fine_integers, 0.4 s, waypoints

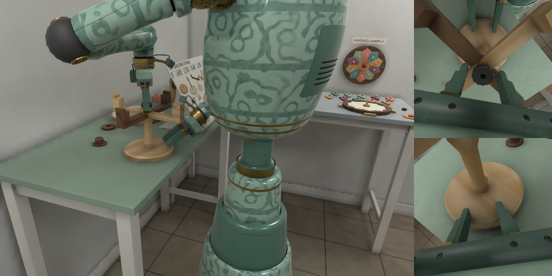R 297 111 35, 41 72 -56, 87 -49 0, 44. L 331 169 171, 0 0 -100, -76 65 0, 50. Base. Camera -398 754 434, 58 -72 -38, -77 -63 2
29669,11058,3496,-20981,-12206,-11079,4415,33100,16880,17058,13087,-28514,-2,5001,0,0,0

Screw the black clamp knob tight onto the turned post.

29659,10938,3051,-21233,-12102,-10906,4415,33127,16887,17107,13072,-28520,4,1001,6,-3,-1
